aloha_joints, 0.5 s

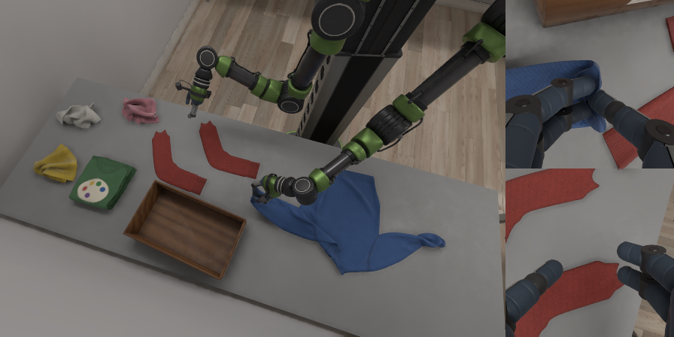R joints 101 2 115 47 -100 78, 93 -690 991, 5 -47 -88, -99 -11 0, 46, tips 0 -32 146, 12 31 147, -12 31 146. L joints -51 37 45 62 -61 70, 431 -399 907, 11 -49 -87, -66 -69 30, 0, tips 0 7 145, 12 -4 146, -12 -4 146. Torso joints 699. Base. Camera 653 -410 1835, -34 -1 -94, -4 100 1
[-0.892, 0.650, 0.783, 1.087, -1.064, 1.217, 0.00, 0.000, 0.007, 0.145, 0.012, -0.004, 0.146, -0.012, -0.004, 0.146, 1.760, 0.042, 2.000, 0.819, -1.739, 1.363, 0.37, 0.000, -0.032, 0.146, 0.012, 0.031, 0.147, -0.012, 0.031, 0.146, 0.699, 0.000, 0.000, 0.000]

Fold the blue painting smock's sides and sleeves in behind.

[-0.937, 0.633, 0.731, 1.146, -1.051, 1.164, 0.00, 0.000, -0.018, 0.129, 0.012, 0.015, 0.136, -0.012, 0.016, 0.136, 1.759, 0.042, 2.000, 0.818, -1.739, 1.363, 0.37, 0.000, -0.033, 0.145, 0.012, 0.032, 0.147, -0.012, 0.031, 0.146, 0.699, 0.000, 0.000, 0.000]
